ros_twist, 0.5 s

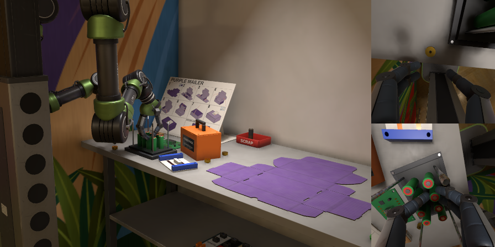R 404 -18 878, -4 3 -100, -97 25 4, 12, tips 0 -15 145, 12 13 146, -12 17 146. L 302 121 857, -1 0 -100, 1 -100 0, 50, tips 0 34 146, 12 -33 147, -12 -33 147. Base. Camera -584 -1236 1285, 68 70 -22, 72 -70 1

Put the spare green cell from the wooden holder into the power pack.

right_twist: {linear: {x: -0.002, y: 0.001, z: 0.001}, angular: {x: 0.00, y: 0.00, z: 0.00}}
right_gripper: {position: 0.019}
right_thumb: {thumb_x: 0.000, thumb_y: -0.006, thumb_z: 0.000}
right_index: {index_x: 0.000, index_y: 0.008, index_z: 0.000}
right_middle: {middle_x: 0.000, middle_y: 0.003, middle_z: 0.001}
left_twist: {linear: {x: 0.000, y: 0.000, z: 0.000}, angular: {x: 0.00, y: 0.00, z: 0.00}}
left_gripper: {position: 0.050}
left_thumb: {thumb_x: 0.000, thumb_y: 0.000, thumb_z: 0.000}
left_index: {index_x: 0.000, index_y: 0.000, index_z: 0.000}
left_middle: {middle_x: 0.000, middle_y: 0.000, middle_z: 0.000}
cmd_vel: {linear: {x: 0.000, y: 0.000}, angular: {z: 0.000}}
